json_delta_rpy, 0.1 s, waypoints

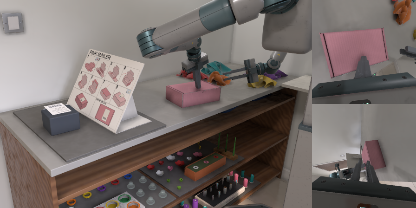R 408 -252 958, 73 64 -22, -35 7 -93, 19. L 480 -82 932, 2 -38 -93, -40 -85 33, 0. Base. Camera -246 1227 1381, 57 -74 -35, -79 -61 2

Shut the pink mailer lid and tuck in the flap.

{"right": {"position": {"x": -0.2, "y": -0.2, "z": 0.1}, "rotation": {"roll": 0.2, "pitch": 0.3, "yaw": 0.0}}, "left": {"position": {"x": -1.5, "y": -0.1, "z": -7.1}, "rotation": {"roll": -0.1, "pitch": 0.1, "yaw": 0.6}}, "base": {"forward": -0.3, "left": 0.3, "turn_left": 0.0}}
